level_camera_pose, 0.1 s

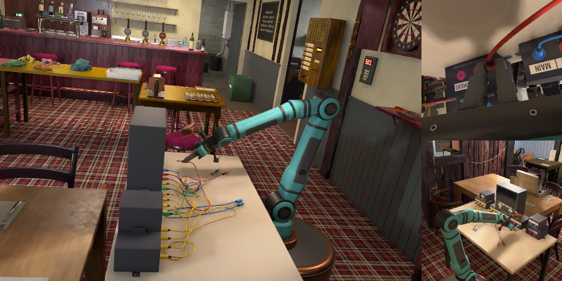R -41 692 1706, -73 68 10, -14 0 -99, 12. Camera 767, 4 32 95, 99 -12 0
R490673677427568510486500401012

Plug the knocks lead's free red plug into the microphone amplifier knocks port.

R484672686426567502498500400000
